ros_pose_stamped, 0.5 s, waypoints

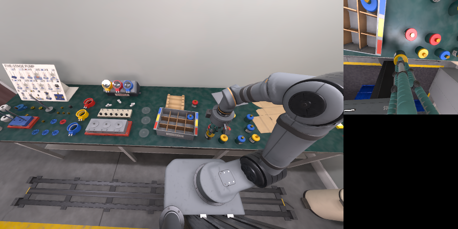R 329 -73 144, -1 0 -100, 72 -70 -1, 15. Base. Head 0 54. Camera 10 168 765, 58 0 -81, 0 -100 0
pose: {position: {x: 0.3294, y: -0.0725, z: 0.1438}, orientation: {x: -0.921, y: -0.389, z: 0.003, w: 0.002}}
gripper: {position: 0.0147}
base: {forward: 0.0000, left: 0.0000, turn_left: 0.000}
head: {pan: 0.000, tilt: 0.950}

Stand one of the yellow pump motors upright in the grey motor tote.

pose: {position: {x: 0.4052, y: 0.0071, z: 0.1778}, orientation: {x: -0.925, y: -0.380, z: 0.005, w: 0.000}}
gripper: {position: 0.0001}
base: {forward: -0.0001, left: 0.0000, turn_left: 0.000}
head: {pan: -0.002, tilt: 0.950}
